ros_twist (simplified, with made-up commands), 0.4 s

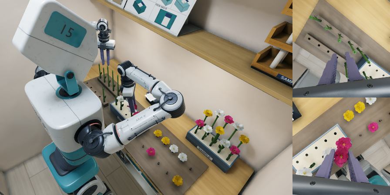R 355 -85 231, 11 -14 -98, -74 -67 1, 35. L 450 321 276, 0 -1 -100, 67 -74 0, 24. Base. Camera -105 -582 945, 55 49 -68, 72 -69 9

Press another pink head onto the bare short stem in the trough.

right_twist: {linear: {x: 0.039, y: 0.226, z: -0.001}, angular: {x: 0.00, y: 0.00, z: 0.00}}
right_gripper: {position: 0.029}
left_twist: {linear: {x: 0.055, y: 0.165, z: -0.070}, angular: {x: 0.00, y: 0.00, z: 0.00}}
left_gripper: {position: 0.024}
cmd_vel: {linear: {x: 0.000, y: 0.000}, angular: {z: 0.000}}
